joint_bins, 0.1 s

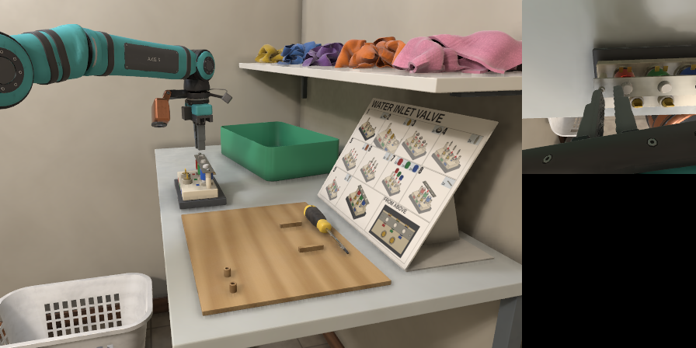R joints -26 25 70 0 84 -146, 821 374 127, 0 0 -100, -14 -99 0, 13. Camera 323 -680 376, 54 80 -28, 83 -56 -1

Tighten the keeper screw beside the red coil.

128 128 129 127 126 111 31
